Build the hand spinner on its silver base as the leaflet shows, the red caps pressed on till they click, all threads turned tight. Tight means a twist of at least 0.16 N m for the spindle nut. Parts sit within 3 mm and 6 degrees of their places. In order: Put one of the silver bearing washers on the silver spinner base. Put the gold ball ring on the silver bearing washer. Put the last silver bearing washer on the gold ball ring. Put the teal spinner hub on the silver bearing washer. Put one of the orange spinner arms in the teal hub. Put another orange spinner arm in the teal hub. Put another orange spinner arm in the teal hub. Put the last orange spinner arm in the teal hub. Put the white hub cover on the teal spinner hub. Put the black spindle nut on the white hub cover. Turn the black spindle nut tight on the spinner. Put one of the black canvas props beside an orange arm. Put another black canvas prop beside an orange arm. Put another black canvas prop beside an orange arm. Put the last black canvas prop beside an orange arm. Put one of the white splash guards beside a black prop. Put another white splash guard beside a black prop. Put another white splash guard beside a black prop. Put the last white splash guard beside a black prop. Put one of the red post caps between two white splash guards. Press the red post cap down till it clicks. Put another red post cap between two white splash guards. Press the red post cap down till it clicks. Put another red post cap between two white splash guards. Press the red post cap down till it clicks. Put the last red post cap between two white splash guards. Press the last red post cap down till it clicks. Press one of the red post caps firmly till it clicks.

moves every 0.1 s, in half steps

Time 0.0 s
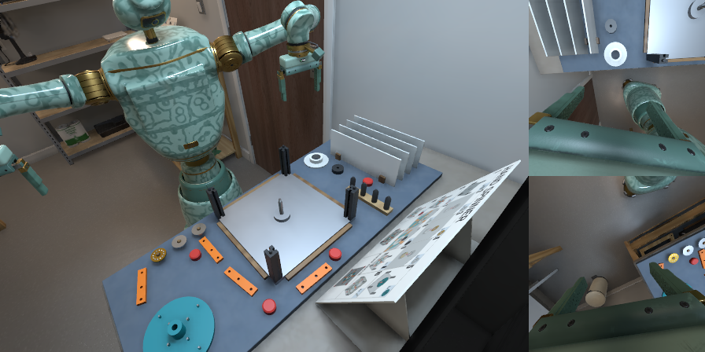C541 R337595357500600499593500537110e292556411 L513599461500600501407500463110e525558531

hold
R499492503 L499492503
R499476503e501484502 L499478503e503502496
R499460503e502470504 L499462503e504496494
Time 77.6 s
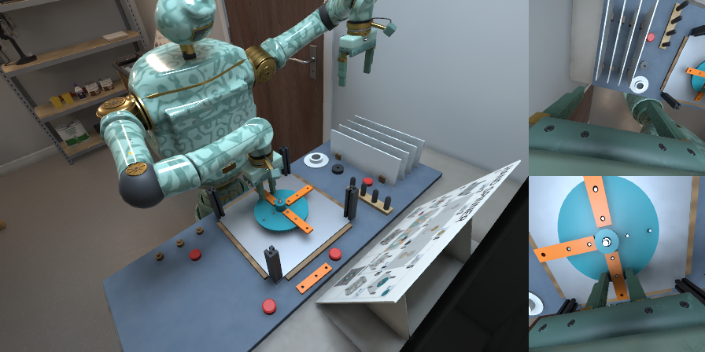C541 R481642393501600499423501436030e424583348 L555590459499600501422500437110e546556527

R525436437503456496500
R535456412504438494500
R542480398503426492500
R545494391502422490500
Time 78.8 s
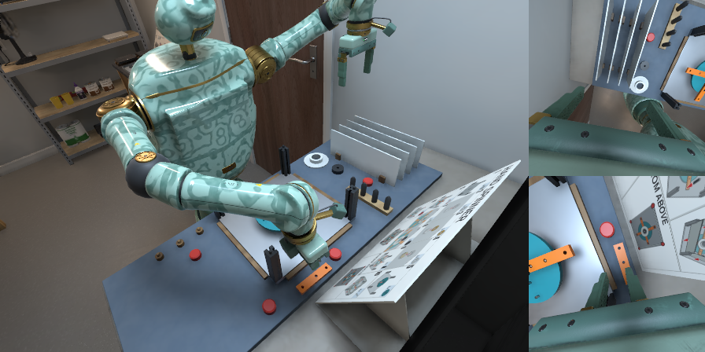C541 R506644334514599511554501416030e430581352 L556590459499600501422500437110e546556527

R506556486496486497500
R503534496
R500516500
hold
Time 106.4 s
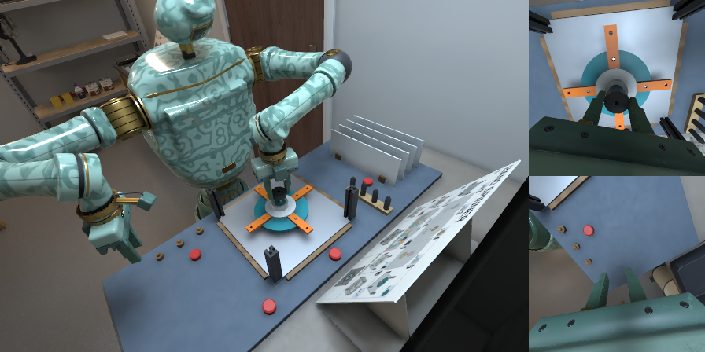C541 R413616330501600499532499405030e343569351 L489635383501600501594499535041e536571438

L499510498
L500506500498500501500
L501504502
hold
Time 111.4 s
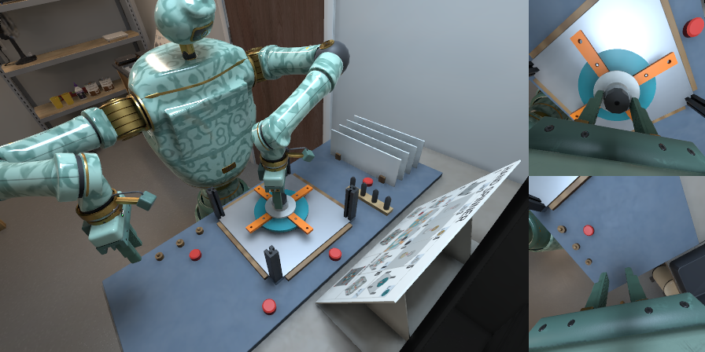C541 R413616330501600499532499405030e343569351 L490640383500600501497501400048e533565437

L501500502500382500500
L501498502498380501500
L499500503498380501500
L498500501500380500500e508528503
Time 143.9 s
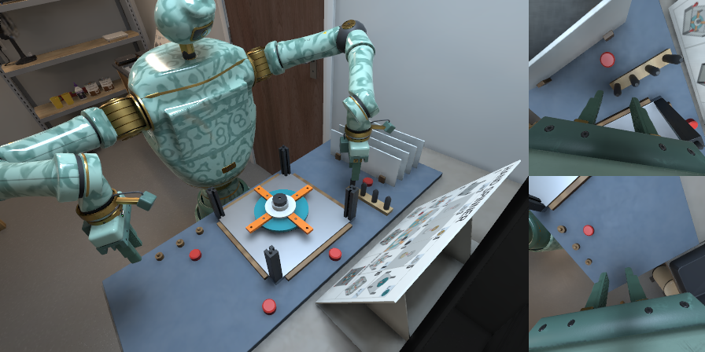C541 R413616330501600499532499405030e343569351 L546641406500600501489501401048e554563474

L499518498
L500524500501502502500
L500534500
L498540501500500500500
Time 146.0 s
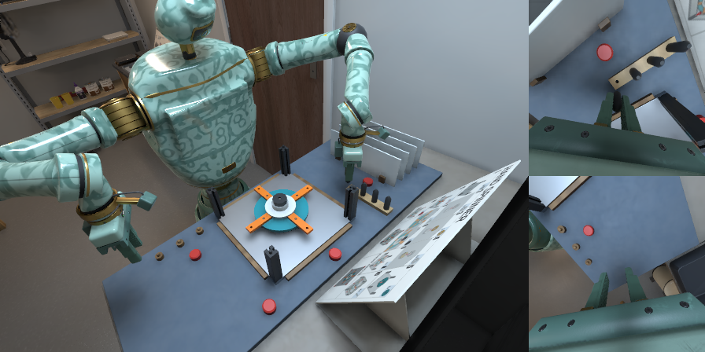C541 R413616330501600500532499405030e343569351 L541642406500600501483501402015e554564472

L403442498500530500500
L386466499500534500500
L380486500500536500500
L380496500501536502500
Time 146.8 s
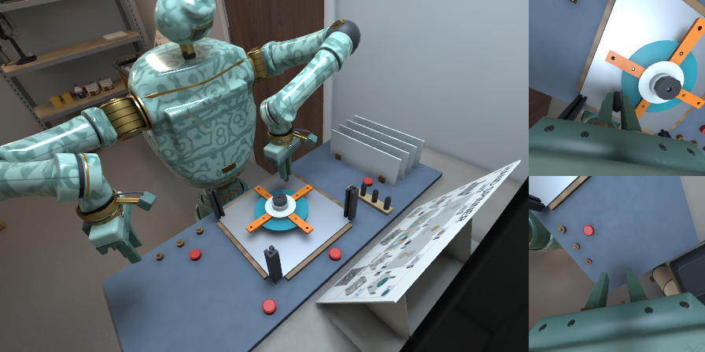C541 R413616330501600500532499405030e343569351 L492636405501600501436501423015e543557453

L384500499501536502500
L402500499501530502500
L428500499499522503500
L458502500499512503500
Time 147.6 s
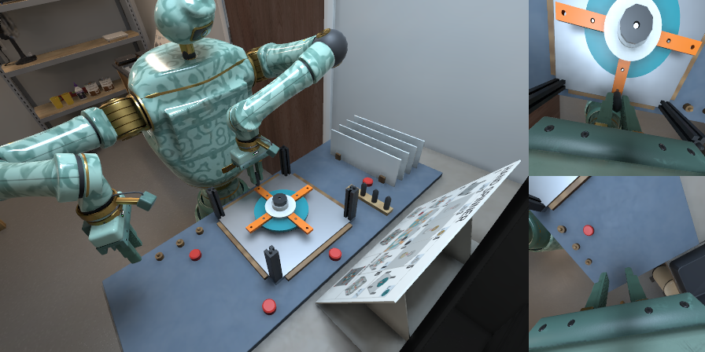C541 R413616330501600500532499405030e343569351 L473638404501600501421501438015e532558438

hold
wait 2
L499500503
hold
hold
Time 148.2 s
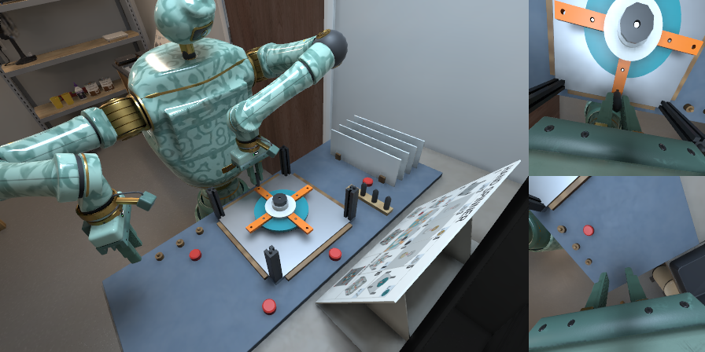C541 R413616330501600500532499405030e343569351 L473638404501600501421501438015e532558438

L500500500
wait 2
L500502500
L501506497
L499508498
L500510500
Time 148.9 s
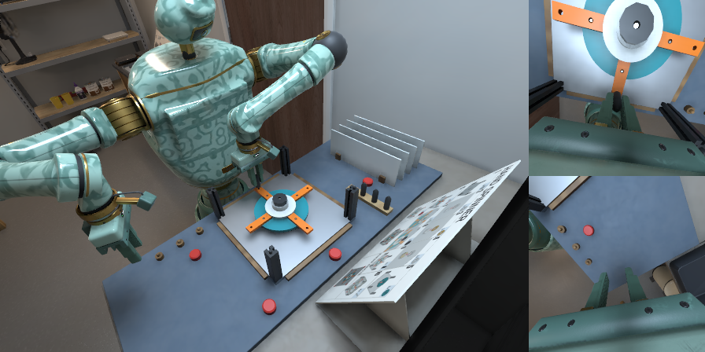C541 R413616330501600500532499405030e343569351 L473640404501600501421501438015e531559437

L501512502
L501512502
hold
L498502501
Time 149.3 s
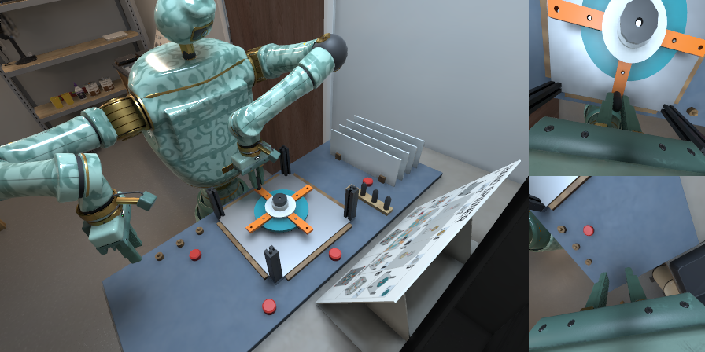C541 R413616330501600500532499405030e343569351 L473642404501600501421501438015e531560437

hold
hold
L500498500500500500516
hold
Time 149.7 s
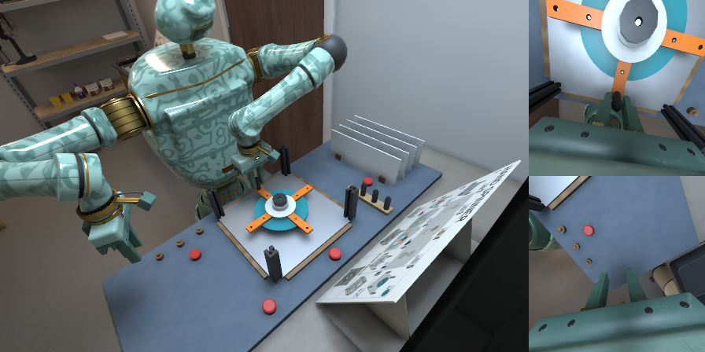C541 R413616330501600500532499405030e343569351 L473642404501600501421501438031e531560437

hold
hold
L501496502
L501484502
L500466500
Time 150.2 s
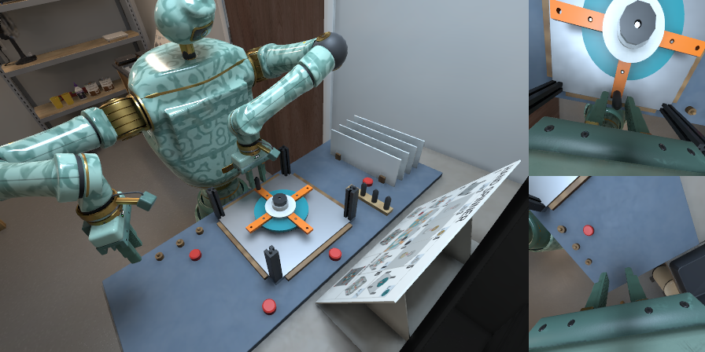C541 R413616330501600500532499405030e343569351 L473640404501600501421501438031e532559437

L501450502500498500500
L505444502500492500500
L524462499500476500500
L547484497500456500500
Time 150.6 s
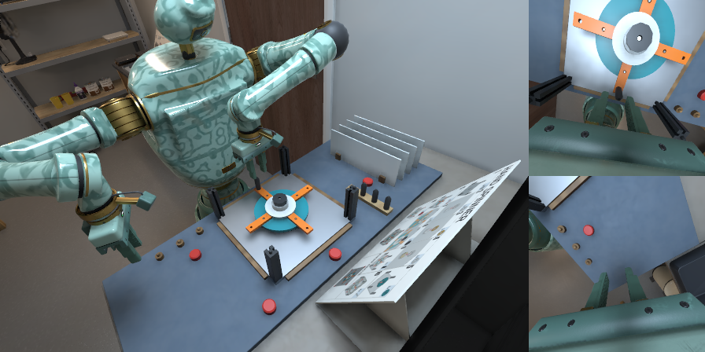C541 R413616330501600500532499405030e343569351 L476631404500600501430501429031e533554441

L571496495500434500500
L586498494500420500500
L592500493500414500500
L592500493500412500500
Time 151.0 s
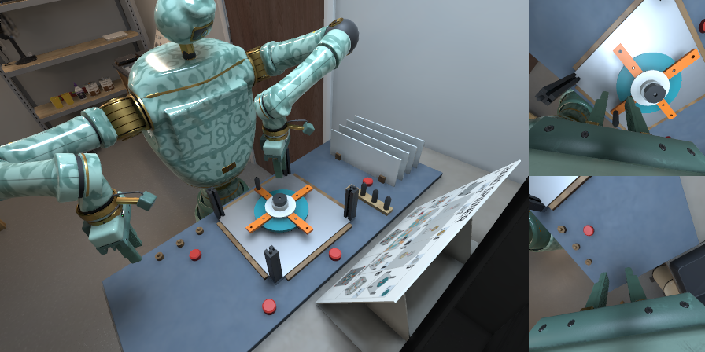C541 R413616330501600500532499405030e343569351 L495631402500600501481501402031e542556451

L590500494500412500500
L590500494500414500500
L590500494499414498500
L592498493499414498500
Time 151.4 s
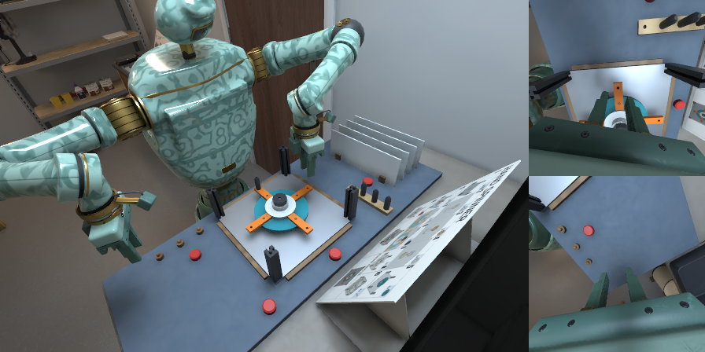C541 R413616330501600500532499405030e343569351 L514631401500600500543501410031e548558461

L592498493500414500500
L592498493500414500500
L590500494499414498500
L590500494501414497500
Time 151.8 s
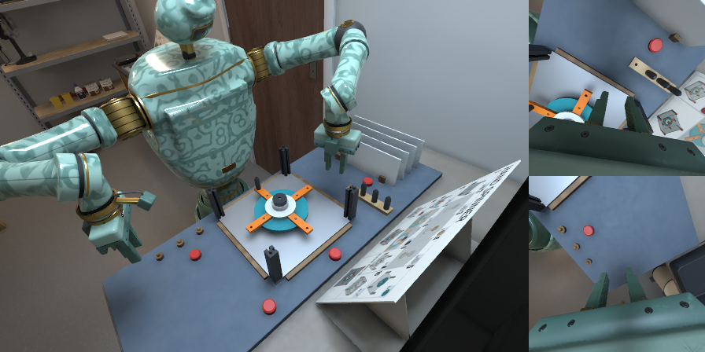C541 R413616330501600500532499405030e343569351 L533631400500600500588501453031e552561468

L590504494500416500500
L586510494500418500500
L572532496499432498500
L554548496499450498500
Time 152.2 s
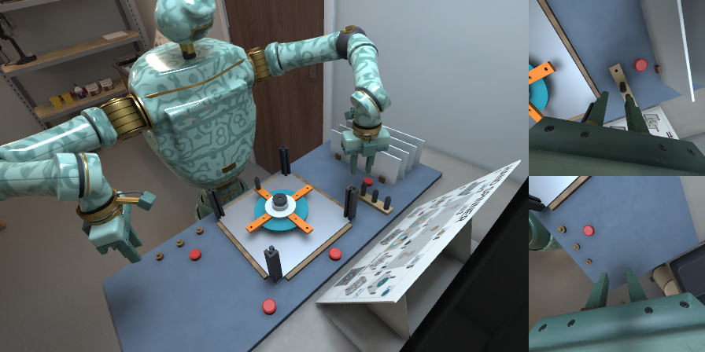C541 R413616330501600499532499405030e343569351 L550636399500600501600500506031e553565469

L530544497499472498500
L510526497
L500512500499498498500
hold
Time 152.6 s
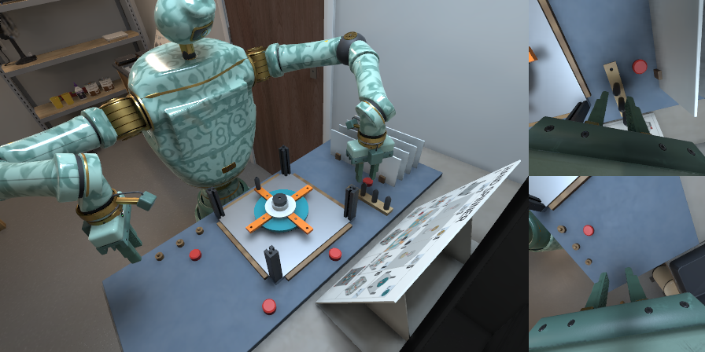C541 R413616330501600499532499405030e343569351 L553641398500600500599500515031e554569469

hold
hold
hold
L498504501
L498510501
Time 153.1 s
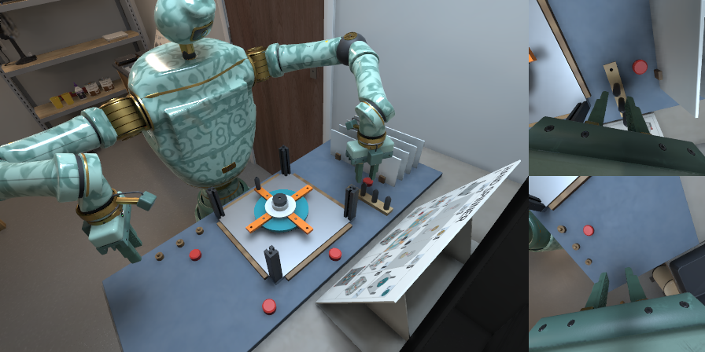C541 R413616330501600500532499405030e343569351 L553642398500600500599500515031e554570469

L498518501
L500526500
L500534500
L500540500
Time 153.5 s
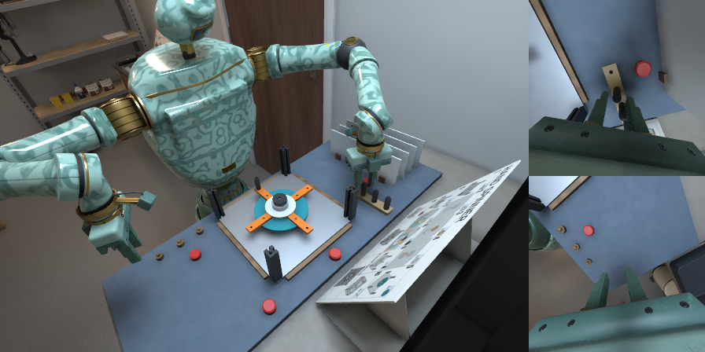C541 R413616330501600500532499405030e343569351 L553648398500600500599500515031e554573468

L500536500
L499528503
L499512503500500500500
hold
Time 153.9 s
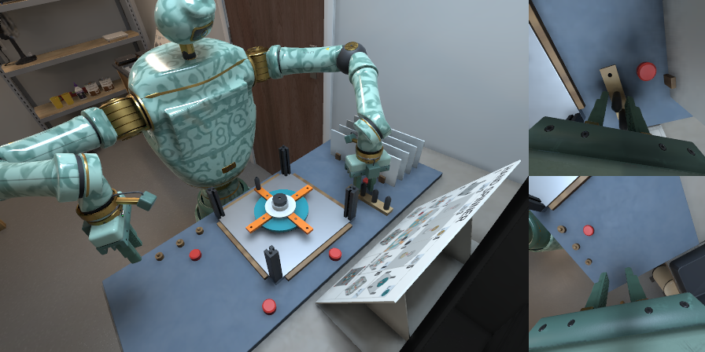C541 R413616330501600500532499405030e343569351 L553653398500600501599500515031e554576467

hold
L500500500500500500470
hold
hold
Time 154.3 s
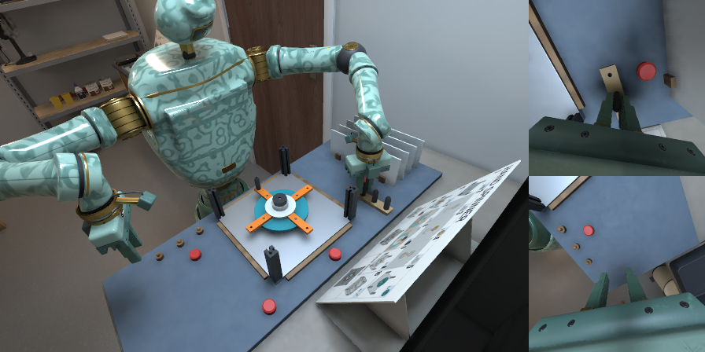C541 R413616330501600500532499405030e343569351 L553653398500600501599500515015e554576467

hold
L498496501
L498486501
L494470501500502500500
L472444502500510500500
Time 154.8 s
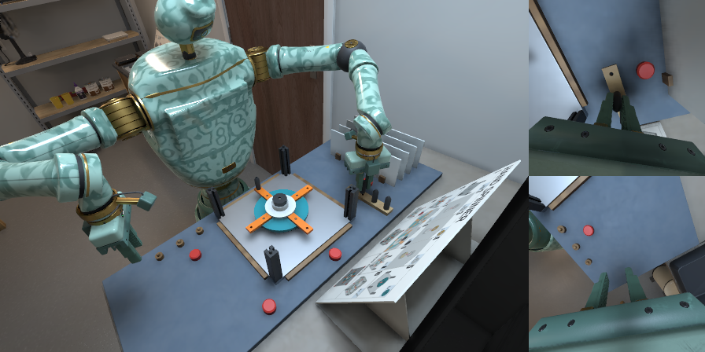C541 R413616330501600500532499405030e343569351 L551649398500600501599500513015e554574468

L448426503500518500500
L418432504500530500500e493450499
L394454507501538502500
L383476506501542502500
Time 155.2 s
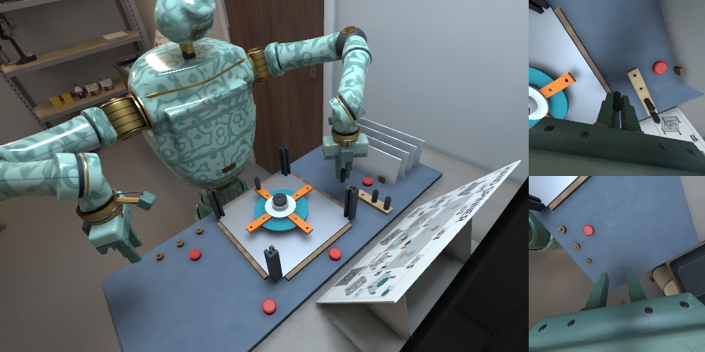C541 R413616330501600500532499405030e343569351 L533636399500600500600500491015e553565467

L383492506501542502500
L393500505500538500500
L411500505500532500500
L442504504501520502500
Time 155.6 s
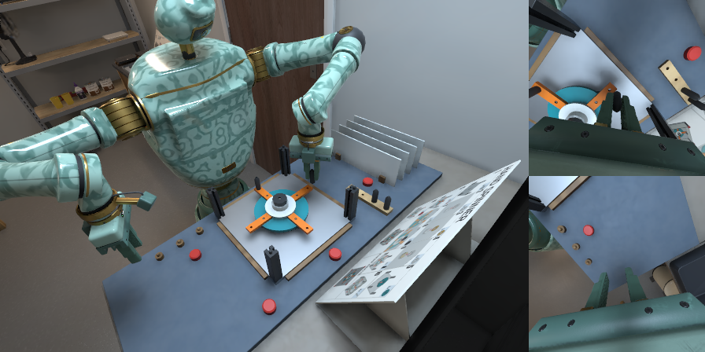C541 R413616330501600500532499405030e343569351 L513636400501600500594499466015e549563460

L470508501501510502500
L489510501
L496508502
hold
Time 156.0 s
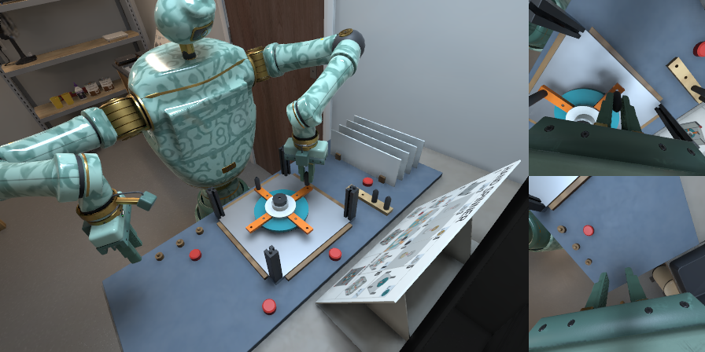C541 R413616330501600500532499405030e343569351 L511638400500600501593500464015e549565458

L501502502
hold
L500500500
hold
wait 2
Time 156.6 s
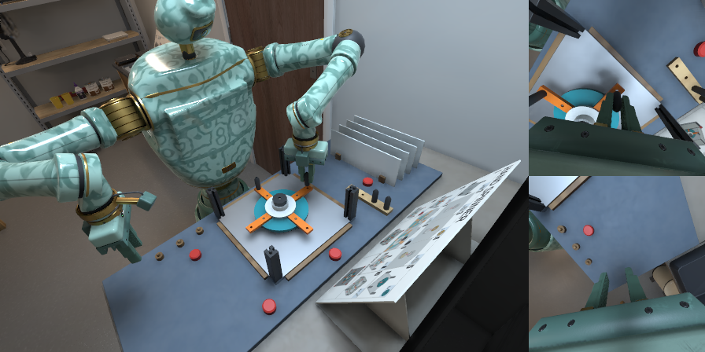C541 R413616330501600500532499405030e343569351 L511638400500600501593500464015e549565458

L500504500
L500510500
L500510500
L500510500
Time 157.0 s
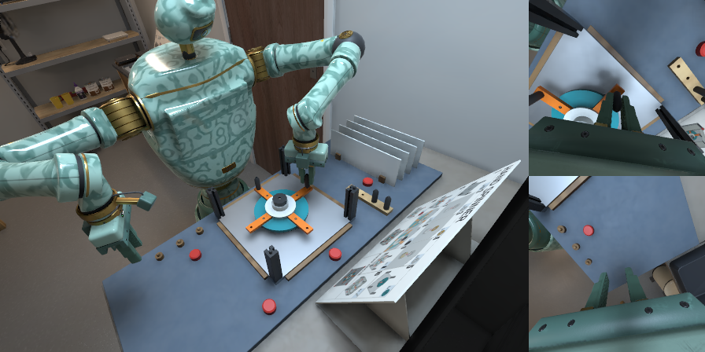C541 R413616330501600500532499405030e343569351 L511640400500600501593500464015e549566458

L499510503
L499512503
hold
L500502500
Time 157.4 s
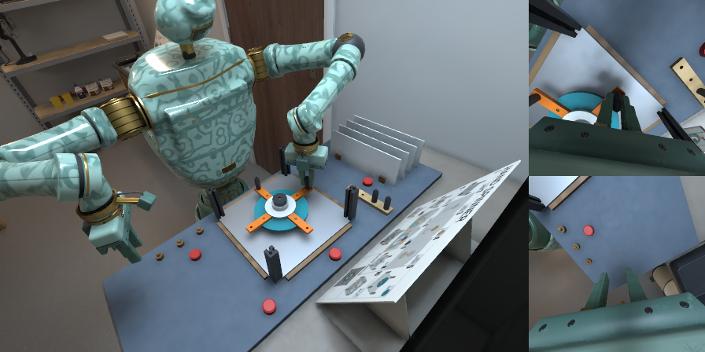C541 R413616330501600500532499405030e343569351 L511642400500600501593500464015e549567458

hold
hold
L500500500500500500516
hold
hold
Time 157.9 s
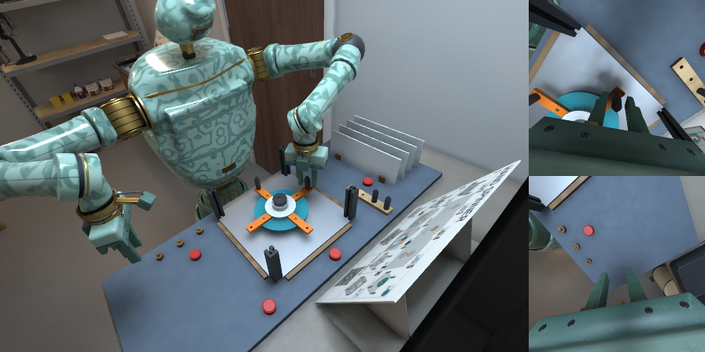C541 R413616330501600500532499405030e343569351 L511642400500600501593500464031e549567458

hold
L499496503
L499482503
L502462499
L512434497500496500500
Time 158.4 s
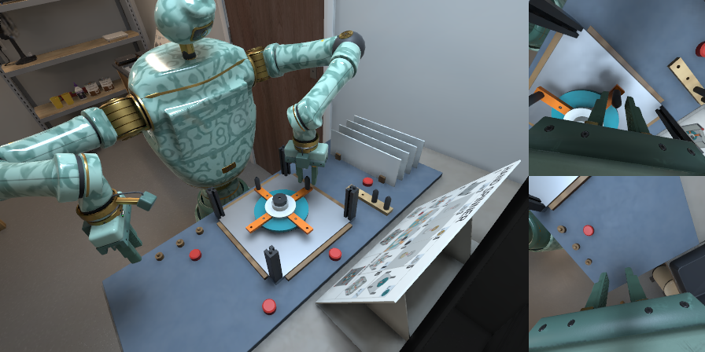C541 R413616330501600500532499405030e343569351 L511639400500600501593500464031e549565458

L529412495500486500500
L562406490500470500500
L594416483500456500500
L616458477500446500500
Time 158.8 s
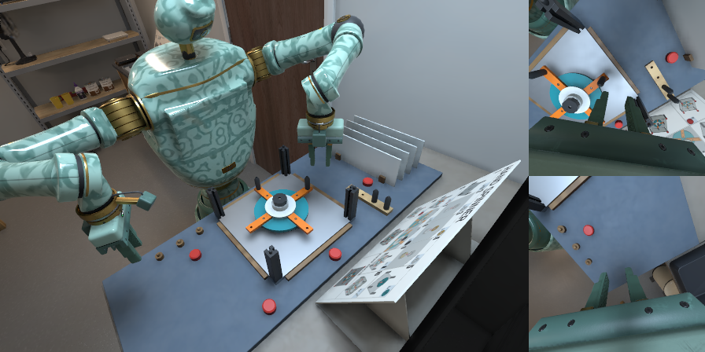C541 R413616330501600499532499405030e343569351 L523620397500600500598500483031e549556464

L624504476500442500500
L626554475500442500500
L619584476501444497500
L598592482501454497500
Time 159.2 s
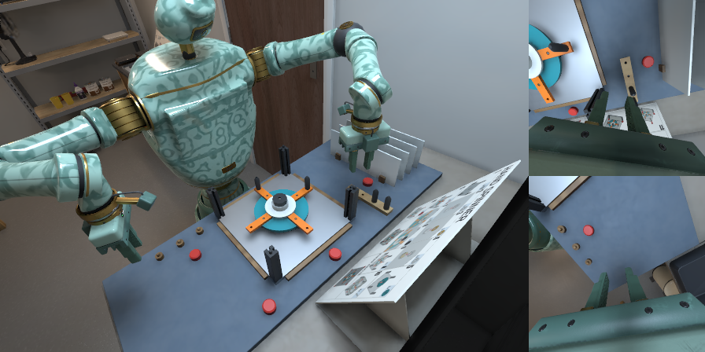C541 R413616330501600499532499405030e343569351 L549628392499600501597501524031e551563463

L572580487499466498500
L541556493499480498500
L516532497
L502514499
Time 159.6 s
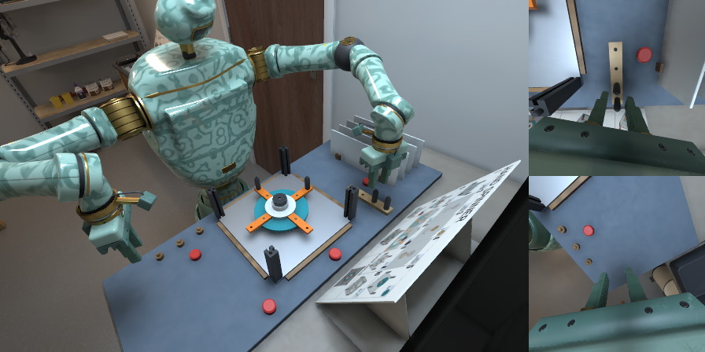C541 R413616330501600499532499405030e343569351 L559640390499600501592500540031e551571460

hold
hold
hold
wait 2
L498506501
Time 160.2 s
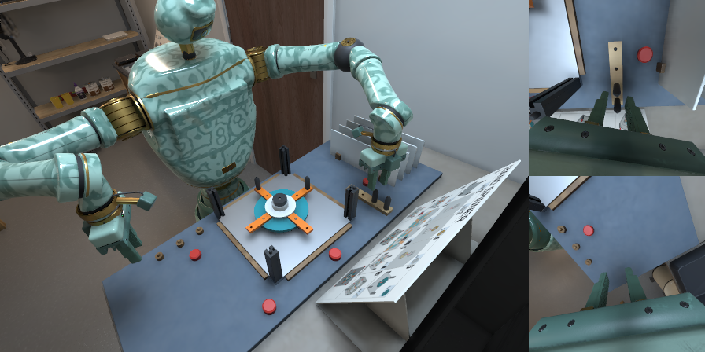C541 R413616330501600500532499405030e343569351 L559641390500600501592500540031e551571460

L498510501
L500518500
L500524500
L499534503
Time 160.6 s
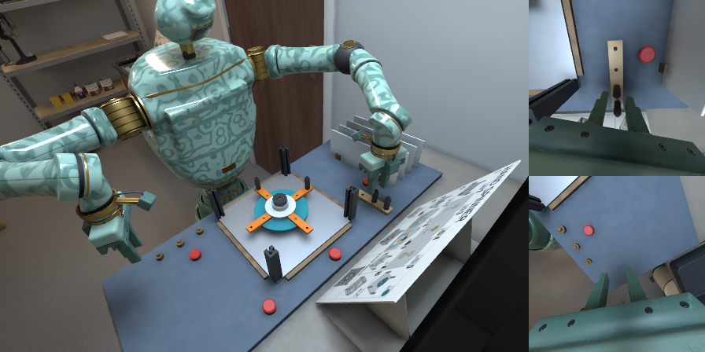C541 R413616330501600500532499405030e343569351 L559645390500600501592500540031e551573460

L499540503
L500534500
L500526500
L500514500
